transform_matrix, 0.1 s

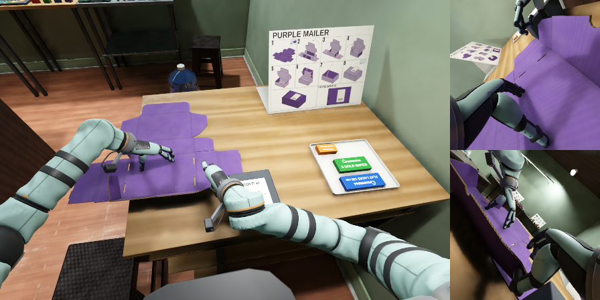R 418 -29 873, 40 12 -91, 86 28 42, 29, tips 13 10 91, 13 67 91, 5 36 63. L 529 132 833, 2 -3 -100, -21 98 -4, 81, tips 13 11 103, 17 -89 104, 4 -89 105. Base. Head -10 46. Camera 120 -13 1387, 61 -12 -78, -17 -99 2
right matrix: -0.308 0.864 0.397 0.418 0.951 0.282 0.124 -0.029 -0.005 0.416 -0.909 0.873; gripper: 0.029; thumb: 0.013 0.010 0.091; index: 0.013 0.067 0.091; middle: 0.005 0.036 0.063
left matrix: -0.977 -0.214 0.017 0.529 -0.215 0.976 -0.034 0.132 -0.009 -0.036 -0.999 0.833; gripper: 0.081; thumb: 0.013 0.011 0.103; index: 0.017 -0.089 0.104; middle: 0.004 -0.089 0.105
base: 0.000 0.000 0.000
head: -0.173 0.802

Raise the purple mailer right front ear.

right matrix: -0.442 0.820 0.363 0.436 0.897 0.403 0.181 -0.015 0.002 0.406 -0.914 0.886; gripper: 0.028; thumb: 0.013 0.011 0.091; index: 0.013 0.068 0.091
left matrix: -0.976 -0.216 0.003 0.529 -0.216 0.976 -0.011 0.132 0.000 -0.011 -1.000 0.824; thumb: 0.013 0.009 0.104; index: 0.018 -0.089 0.104; middle: 0.003 -0.092 0.106
